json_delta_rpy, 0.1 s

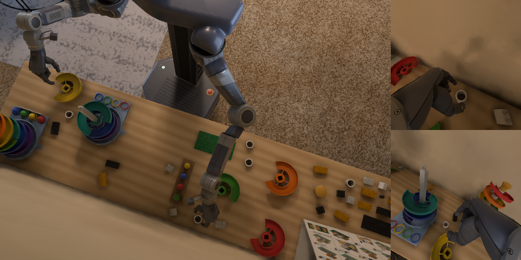R 430 -331 999, 2 27 -96, 97 23 9, 28, tips 15 17 124, 15 77 125, 6 43 74, -10 40 66, -21 39 60. L 646 498 790, 39 -26 -88, -51 -86 2, 32, tips 15 -14 124, 15 -79 125, 7 -43 74, -10 -40 66, -21 -39 59. Base. Camera 579 442 2250, -19 -11 -98, -49 87 0

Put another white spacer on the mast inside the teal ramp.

{"left": {"position": {"x": 2.2, "y": -0.1, "z": -10.6}}}
